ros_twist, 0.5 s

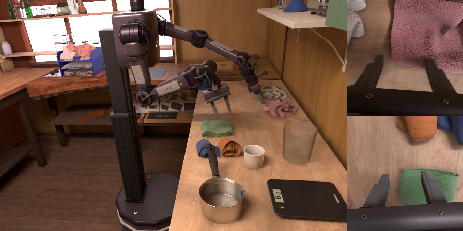R 471 -315 1030, 31 0 -95, -94 -17 -30, 48. L 734 130 907, 47 -4 -88, -9 -100 0, 65. Base. Camera 404 -1392 1514, -13 90 -42, 99 11 -7

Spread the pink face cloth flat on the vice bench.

right_twist: {linear: {x: 0.000, y: 0.000, z: 0.000}, angular: {x: 0.00, y: 0.00, z: 0.00}}
right_gripper: {position: 0.048}
left_twist: {linear: {x: 0.003, y: 0.000, z: -0.004}, angular: {x: 0.00, y: 0.00, z: 0.00}}
left_gripper: {position: 0.065}
cmd_vel: {linear: {x: 0.000, y: 0.000}, angular: {z: 0.000}}
